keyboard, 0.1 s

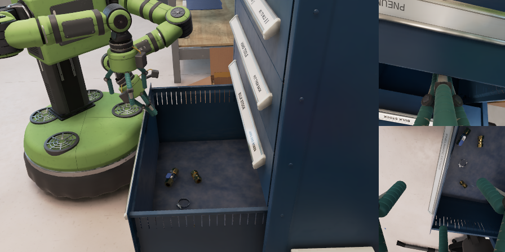R -199 487 879, 0 100 0, 70 0 71, 102. L -158 644 1030, 54 84 -8, -50 39 77, 2. Camera 929, -3 57 82, 100 4 0

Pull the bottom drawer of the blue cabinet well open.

R> d1 f1 e1 L> d3 f1 w1 q1 x2
